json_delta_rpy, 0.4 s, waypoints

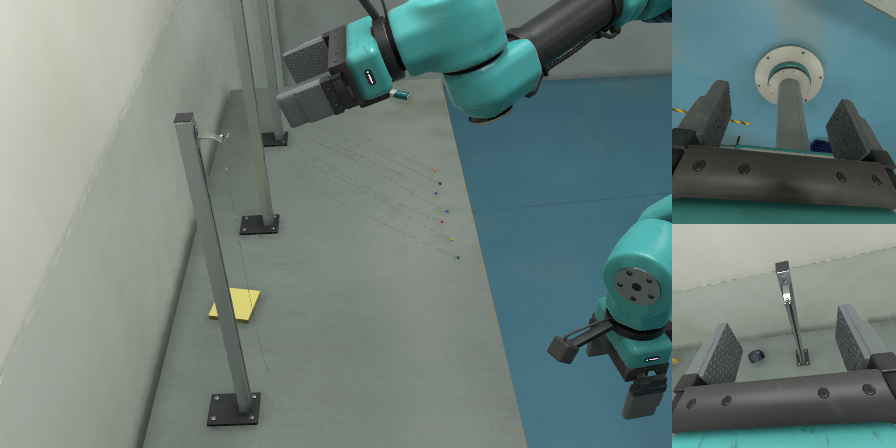R 876 -34 564, 93 -16 -34, -17 -99 0, 92. L 512 138 181, 0 0 -100, 0 -100 0, 94. Camera 930 704 942, -9 -78 -62, -98 16 -6

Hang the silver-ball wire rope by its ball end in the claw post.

{"right": {"position": {"x": -21.6, "y": 4.5, "z": 4.0}, "rotation": {"roll": 0.6, "pitch": 2.4, "yaw": -0.4}, "grip": 1.00}, "left": {"position": {"x": -0.1, "y": 0.0, "z": 0.0}}}
